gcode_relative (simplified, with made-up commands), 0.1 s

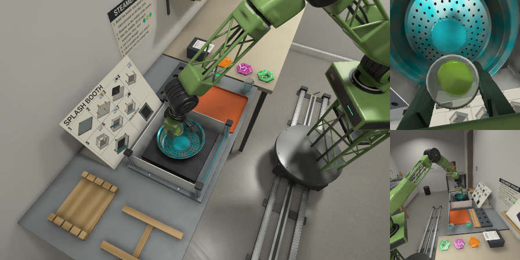R 964 213 163, 16 -9 -98, 48 88 0, 53. Base. Camera 916 703 938, -4 -53 -84, -100 5 2

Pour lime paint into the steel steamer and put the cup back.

G91 G1 X-0.1 Y-0.3 Z-0.2 A-1.4 B-2.7 C0.0 S43.5
